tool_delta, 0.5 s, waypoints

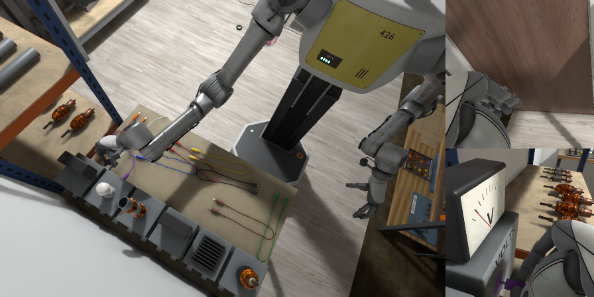R -375 845 289, -25 88 -40, -86 0 51, 0, tips 18 40 122, 19 62 123, 7 49 67, -11 46 60. L 595 872 166, -21 98 -2, -11 0 99, 104, tips 9 10 133, 25 -112 135, 7 -113 135, -11 -113 131. Base. Camera 1720, 7 92 39, 100 -8 0

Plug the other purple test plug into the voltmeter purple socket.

R514500508500501500500t504528485i505475484m500500501r500500500 L500500500500500500500 B500500500
